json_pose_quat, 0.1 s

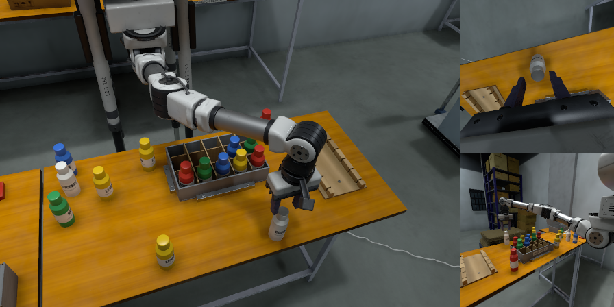R 880 202 141, 0 0 -100, -1 -100 0, 48. Base. Camera 1255 -124 824, -62 28 -73, 34 94 6
{"arm": {"position": [0.880, 0.202, 0.141], "rotation": [0.002, -1.000, 0.005, 0.002], "gripper": 0.048}, "base": [0.000, 0.000, 0.000]}

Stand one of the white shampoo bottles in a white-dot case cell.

{"arm": {"position": [0.880, 0.201, 0.118]}}
